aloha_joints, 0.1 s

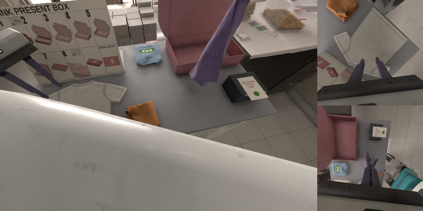R joints 128 12 -100 59 -56 108 -63, 488 -84 1171, -1 0 -100, -92 -38 1, 2. L joints 115 106 -97 129 -83 107 -80, 261 438 943, 0 -4 -100, -97 25 -1, 43. Torso joints 315. Base. Head 15 62. Camera 132 17 1264, 45 12 -88, 26 -97 0
[2.009, 1.849, -1.693, 2.244, -1.441, 1.862, -1.399, 0.34, 2.239, 0.208, -1.739, 1.029, -0.984, 1.891, -1.103, 0.01, 0.315, 0.000, 0.000, 0.000, 0.263, 1.084]

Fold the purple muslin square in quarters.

[2.007, 1.835, -1.695, 2.248, -1.415, 1.826, -1.350, 0.34, 2.242, 0.207, -1.746, 1.029, -0.978, 1.887, -1.036, 0.00, 0.315, 0.000, 0.000, 0.000, 0.262, 1.083]
